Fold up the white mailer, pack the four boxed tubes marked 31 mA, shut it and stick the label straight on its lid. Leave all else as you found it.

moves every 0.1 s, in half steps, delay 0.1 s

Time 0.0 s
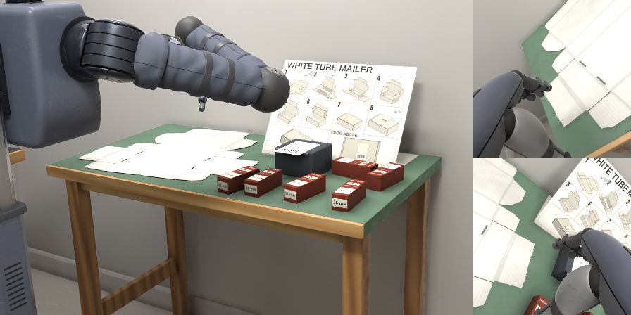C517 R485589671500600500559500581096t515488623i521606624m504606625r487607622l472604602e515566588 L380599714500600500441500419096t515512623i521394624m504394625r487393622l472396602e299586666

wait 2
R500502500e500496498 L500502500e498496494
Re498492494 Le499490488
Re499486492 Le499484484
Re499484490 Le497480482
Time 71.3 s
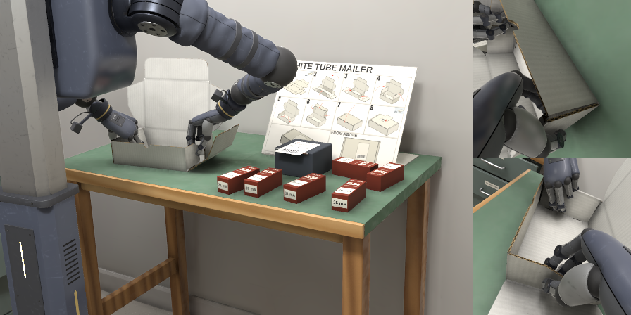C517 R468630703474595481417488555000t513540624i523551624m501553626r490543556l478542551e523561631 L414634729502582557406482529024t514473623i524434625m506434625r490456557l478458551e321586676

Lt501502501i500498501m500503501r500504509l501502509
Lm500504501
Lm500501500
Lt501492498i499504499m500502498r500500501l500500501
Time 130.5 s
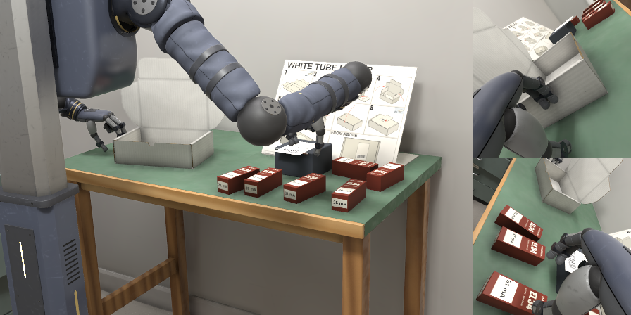C517 R539611632488599513434483573060t515509625i523584625m506585625r490540566l479539560e511574554 L402631739545589488415546524053t515487625i524420625m506420625r491460566l479461560e327584685

R500566500500498500500
R500540500
R500514500
hold
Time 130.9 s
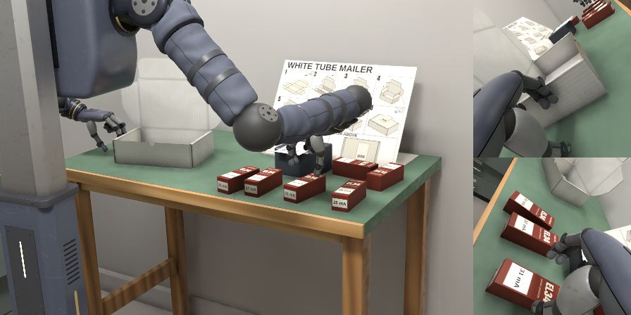C517 R539622632488598513433483572060t515509625i523584625m506585625r490540566l479539560e509578556 L402631739545589488415546524053t515487625i524420625m506420625r491460566l479461560e327584685

hold
hold
hold
R500498500
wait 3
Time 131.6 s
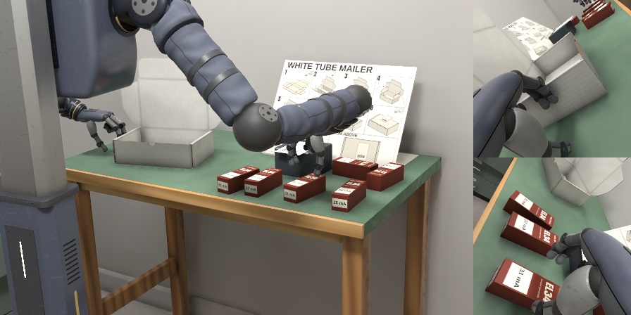C517 R539622632488599513433483572060t515509625i523584625m506585625r490540566l479539560e509578556 L402631739545589488415546524053t515487625i524420625m506420625r491460566l479461560e327584685

R498520500500494500500t500504499i500495500m500495500
R498542500500488500500
R498550502t500505500i500495500
R500544502500496500500t500505500i500495500m500496500
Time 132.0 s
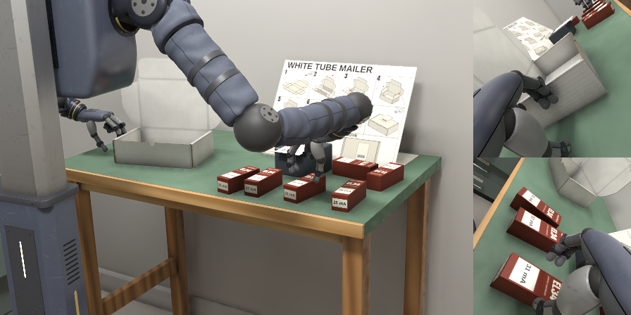C517 R539627632487598512430483569052t515513624i523580625m506580625r490540566l479539560e509578557 L402631739545589488415546524053t515487625i524420625m506420625r491460566l479461560e327584685

R500528500i500495500m500496500
Rt500504500i500496500m500496500
Rt500504500i500495500m500496500
Ri500496500m500496500
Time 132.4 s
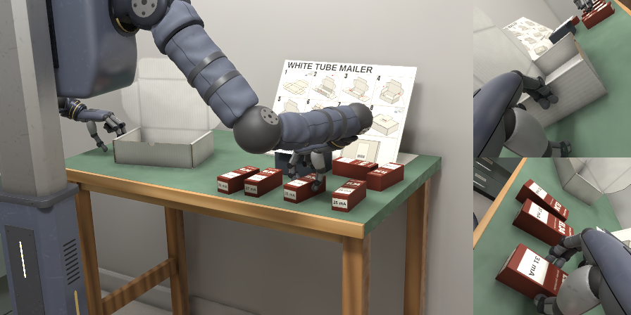C517 R539632632487598512429483568042t515518624i523574625m506575625r490540566l479539560e509580559 L402631739545589488415546524053t515487625i524420625m506420625r491460566l479461560e327584685

Rt500500501i500496500m500496500
Rt500499500i500501500m500496500
Rm500496500
Rt500505499i500498500m501500500
Rt501510499i500495500m500499500r500500498l500500498
